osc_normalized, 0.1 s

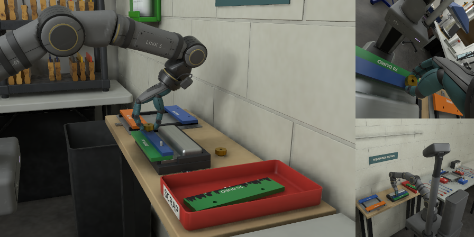R 497 43 63, 0 0 -100, -92 39 0, 19, tips 12 24 104, 20 56 105, 6 56 104. Base. Camera 245 -834 342, 34 90 -27, 94 -35 0

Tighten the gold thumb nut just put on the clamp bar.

[-0.001, 0.003, 0.000, -0.001, 0.000, -0.263, 0.90, 0.000, 0.000, 0.000, 0.000, 0.000, 0.000, 0.000, 0.000, 0.000, 0.000, 0.000, 0.000]
